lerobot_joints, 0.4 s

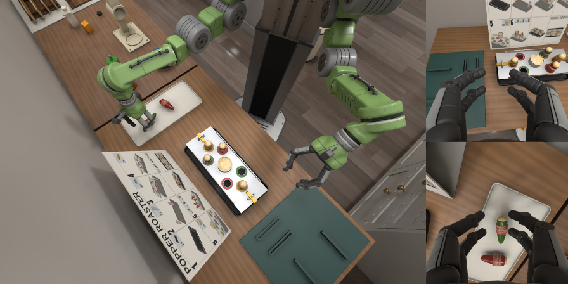R joints 20 8 71 24 44 -120 111, 577 -363 943, 10 2 -100, 2 -100 -1, 41, tips 18 -29 147, 18 28 146, -18 29 146, -18 -29 146. L joints 23 -38 91 68 69 -109 82, 543 236 1070, 61 -35 -71, -50 -86 0, 41, tips 18 29 146, 18 -28 146, -18 -29 146, -18 29 147. Torso joints 742. Base. Camera 769 95 1674, -32 -20 -93, -46 89 -3
{"right_j1.pos": 19.8, "right_j2.pos": 7.6, "right_j3.pos": 71.2, "right_j4.pos": 23.6, "right_j5.pos": 43.8, "right_j6.pos": -120.3, "right_j7.pos": 110.6, "right_grip.pos": 33, "right_thumb_x.pos": 18.4, "right_thumb_y.pos": -28.9, "right_thumb_z.pos": 146.9, "right_index_x.pos": 18.4, "right_index_y.pos": 28.2, "right_index_z.pos": 146.4, "right_middle_x.pos": -18.4, "right_middle_y.pos": 29.0, "right_middle_z.pos": 146.3, "right_ring_x.pos": -18.4, "right_ring_y.pos": -28.8, "right_ring_z.pos": 146.5, "left_j1.pos": 22.6, "left_j2.pos": -38.1, "left_j3.pos": 90.8, "left_j4.pos": 68.2, "left_j5.pos": 69.4, "left_j6.pos": -109.0, "left_j7.pos": 81.7, "left_grip.pos": 32, "left_thumb_x.pos": 18.4, "left_thumb_y.pos": 28.8, "left_thumb_z.pos": 146.4, "left_index_x.pos": 18.4, "left_index_y.pos": -28.0, "left_index_z.pos": 146.3, "left_middle_x.pos": -18.4, "left_middle_y.pos": -28.9, "left_middle_z.pos": 146.4, "left_ring_x.pos": -18.4, "left_ring_y.pos": 28.7, "left_ring_z.pos": 146.5, "t1.pos": 742.1, "forward.pos": 0.0, "left.pos": 0.0, "turn_left.pos": 0.0}

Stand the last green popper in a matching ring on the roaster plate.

{"right_j1.pos": 20.6, "right_j2.pos": 11.3, "right_j3.pos": 66.2, "right_j4.pos": 21.8, "right_j5.pos": 41.1, "right_j6.pos": -117.6, "right_j7.pos": 110.4, "right_grip.pos": 33, "right_thumb_x.pos": 18.4, "right_thumb_y.pos": -29.0, "right_thumb_z.pos": 147.0, "right_index_x.pos": 18.4, "right_index_y.pos": 28.3, "right_index_z.pos": 146.4, "right_middle_x.pos": -18.4, "right_middle_y.pos": 29.5, "right_middle_z.pos": 146.1, "right_ring_x.pos": -18.4, "right_ring_y.pos": -29.3, "right_ring_z.pos": 146.4, "left_j1.pos": 22.7, "left_j2.pos": -38.2, "left_j3.pos": 90.9, "left_j4.pos": 68.3, "left_j5.pos": 69.4, "left_j6.pos": -109.1, "left_j7.pos": 81.7, "left_grip.pos": 32, "left_thumb_x.pos": 18.4, "left_thumb_y.pos": 28.8, "left_thumb_z.pos": 146.4, "left_index_x.pos": 18.4, "left_index_y.pos": -27.8, "left_index_z.pos": 146.4, "left_middle_x.pos": -18.4, "left_middle_y.pos": -29.2, "left_middle_z.pos": 146.6, "left_ring_x.pos": -18.4, "left_ring_y.pos": 28.5, "left_ring_z.pos": 146.5, "t1.pos": 742.1, "forward.pos": 0.0, "left.pos": 0.0, "turn_left.pos": 0.0}
